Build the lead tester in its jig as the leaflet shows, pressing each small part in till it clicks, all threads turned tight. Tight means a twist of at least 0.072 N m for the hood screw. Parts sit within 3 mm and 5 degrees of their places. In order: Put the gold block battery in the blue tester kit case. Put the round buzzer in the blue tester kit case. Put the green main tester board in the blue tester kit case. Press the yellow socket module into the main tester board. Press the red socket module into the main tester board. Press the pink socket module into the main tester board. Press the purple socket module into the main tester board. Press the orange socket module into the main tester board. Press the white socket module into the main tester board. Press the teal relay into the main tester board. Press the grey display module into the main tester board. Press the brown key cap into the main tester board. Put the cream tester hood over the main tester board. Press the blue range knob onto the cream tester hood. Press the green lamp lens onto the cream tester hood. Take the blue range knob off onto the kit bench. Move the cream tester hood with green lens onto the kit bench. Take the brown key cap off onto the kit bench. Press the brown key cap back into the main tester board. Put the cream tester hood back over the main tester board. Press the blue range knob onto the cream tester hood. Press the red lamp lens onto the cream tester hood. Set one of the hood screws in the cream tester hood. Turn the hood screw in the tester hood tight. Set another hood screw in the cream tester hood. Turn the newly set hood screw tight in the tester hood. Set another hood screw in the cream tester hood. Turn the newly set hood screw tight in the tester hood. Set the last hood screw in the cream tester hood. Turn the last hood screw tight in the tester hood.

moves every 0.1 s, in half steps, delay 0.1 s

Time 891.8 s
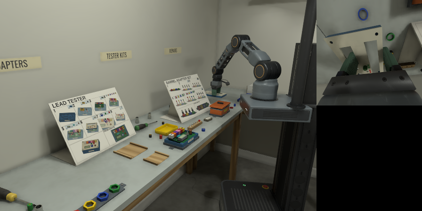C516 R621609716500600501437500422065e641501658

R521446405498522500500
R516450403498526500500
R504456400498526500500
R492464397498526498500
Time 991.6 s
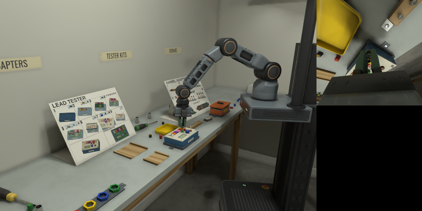C516 R534622567499600497587502548012e593513583

R500500500500382504488
R500500500500380504500
R500500502502388504500
R500500500502430502500
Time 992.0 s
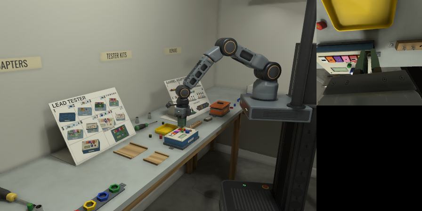C516 R534622567499600497521503598007e593513583

R502500500500474500500
hold
hold
hold
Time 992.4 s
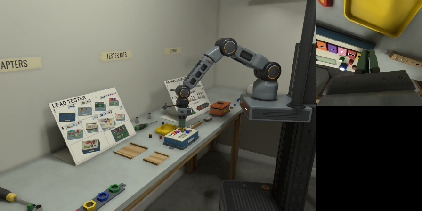C516 R534622567499600497509503600007e593513583

hold
R502498500500550498500
R502498500498598496500
R502498500498618496500
R502500498498620496500
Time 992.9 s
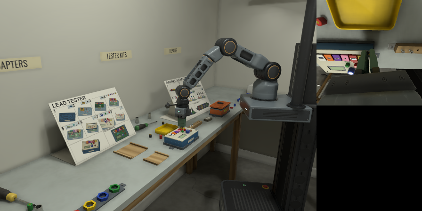C516 R534622568499600497560503580007e593513583

R500498498498622496500
R500498498498622496500
R500498498498620496500
R500498498498620496500
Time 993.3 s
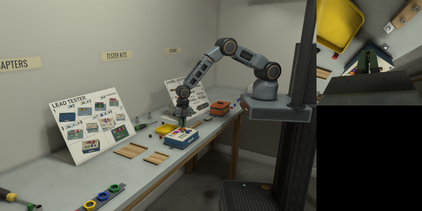C516 R534622568498600497600502505007e593513583

R500498498498622494500
R498498498498622496500
R498498498498622496500
R498498498498622496500
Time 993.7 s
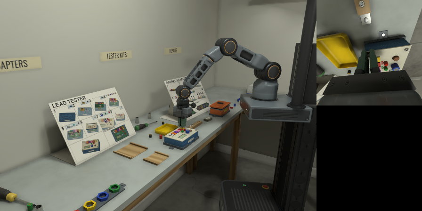C516 R534622567499600497559498419007e593513583

R498498498498622496500
R496498498498620498500
R496498500498620498500
R496498500498622498500
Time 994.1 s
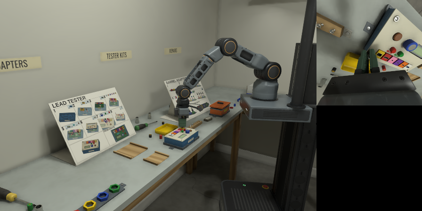C516 R535623567499600497476497403007e593513582

R496498500498622498500
R496498502498622498500
R498498502498622496500
R498498502498622496500
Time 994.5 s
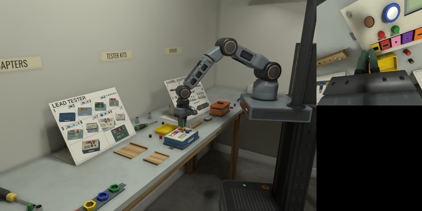C516 R534623567499600496410498457007e593513582

R498498504500620496500
R498498504500622496500
R498498502498622496500
R500498502498620496510
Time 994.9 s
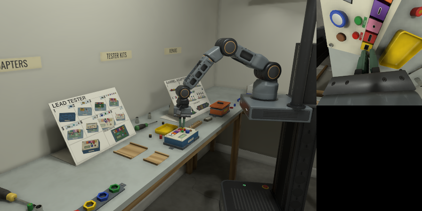C516 R534623567499600496409501542007e593513583

R500498502500620496505
R502498502500604496500
R502498502500524500500
R500500500500434502500
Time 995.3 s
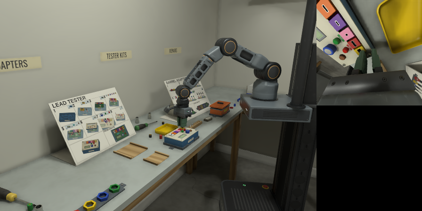C516 R534622567499600497440502580012e593513583

R500500500502390504500
R500500500502380504500
R500500500502380504500
R500500500502380504500
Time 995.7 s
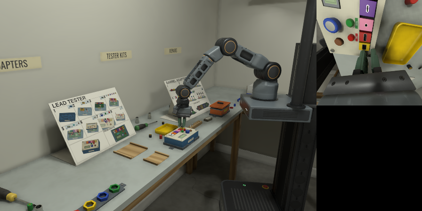C516 R534622567499600497400499498012e593513583

R500500500502380504500
R500500500500380504500
R500500500500380502500
R500500502502380504500
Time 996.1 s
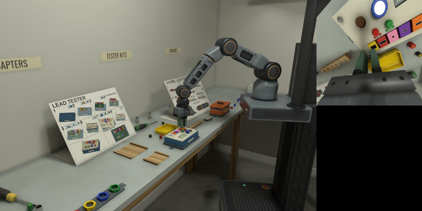C516 R534622567499600496430497428012e593513583

R500500500502380504500
R500498500502380504500
R500500500502380504500
R500500500502380504500
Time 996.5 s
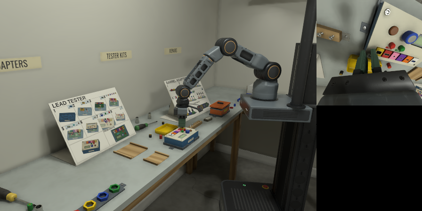C516 R534622567499600497511497401012e593513583

R500500500502380504500
R500500500500380504500
R500500500500380504500
R500500502502382504500
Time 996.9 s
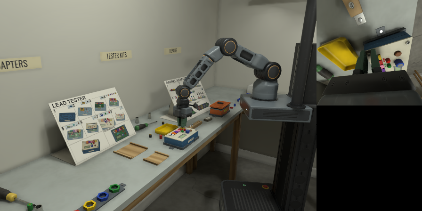C516 R534622567499600496589499455012e593513583

R500500500502382504500
R500500500502380504500
R500500500502380504500
R498500502502388504500
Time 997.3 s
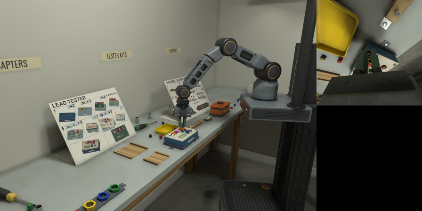C516 R534622567499600497592502540012e593513583

R491500511500428502500
R486500521500474500488
R489502517500496500500
R496506506
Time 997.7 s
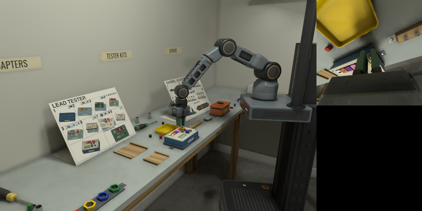C516 R532623570499600497581502558012e592514584

hold
hold
hold
R506502502500548498500
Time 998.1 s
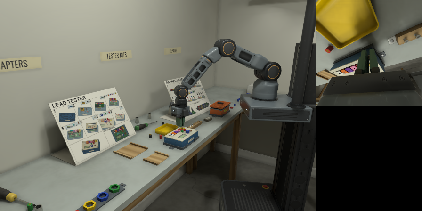C516 R532623570499600497581503558007e592515584

R512502505500596498500
R514502503498618496500
R516502499498618496500
R514502497498618496500
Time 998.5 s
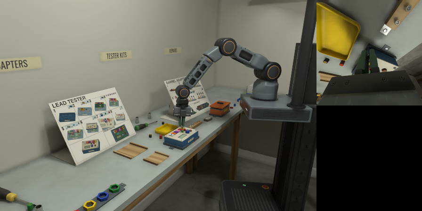C516 R535623571498600497597501474007e593512585

R513502493498616494510
R511502491498616494506
R509502489498610496500
R505502492498570498500
